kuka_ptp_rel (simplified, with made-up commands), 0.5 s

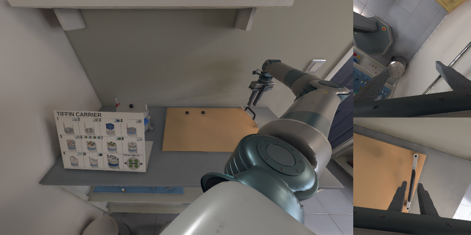R joints 91 102 -92 56 -90 89 -8, 228 -930 977, 0 0 -100, -61 -79 0, 29. L joints 61 127 -39 129 121 -99 12, 198 553 1194, 0 0 -100, 0 100 0, 128. Torso joints 727. Base. Head -45 41. Camera 110 -60 1460, 53 -53 -66, -70 -71 0

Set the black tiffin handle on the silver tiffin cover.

R: PTP_REL {A1 -1.57, A2 -0.36, A3 -6.04, A4 -0.30, A5 4.56, A6 -6.09, A7 -0.31}
L: PTP_REL {A1 0.03, A2 0.01, A3 -0.06, A4 -0.01, A5 -0.02, A6 0.01, A7 -0.04}
